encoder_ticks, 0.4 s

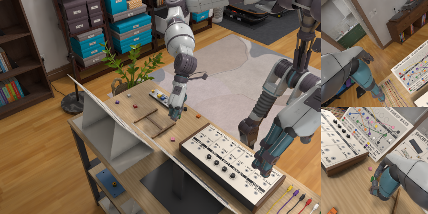R joints 82 47 -91 110 42 -50 46, 654 -82 69, 1 -1 -100, 85 53 0, 3, tips 24 41 133, 27 73 136, 9 55 79. L joints 99 64 -60 88 73 -80 20, 770 487 484, 0 0 -100, -100 0 0, 119, tips 22 14 152, 30 -130 154, 6 -130 154. Torso joints 535. Base. Camera 1186 669 936, -38 -65 -66, -86 52 -1
2977,2583,1007,3303,2528,1479,2569,3,24,41,133,27,73,136,9,55,79,3169,2776,1370,3047,2877,1135,2279,119,22,14,152,30,-130,154,6,-130,154,535,0,0,2048

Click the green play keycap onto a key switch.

3084,2657,901,3260,2917,1648,2036,0,24,47,131,28,66,132,9,55,79,3169,2776,1369,3047,2876,1134,2280,119,22,14,152,30,-130,154,6,-130,154,535,0,0,2048
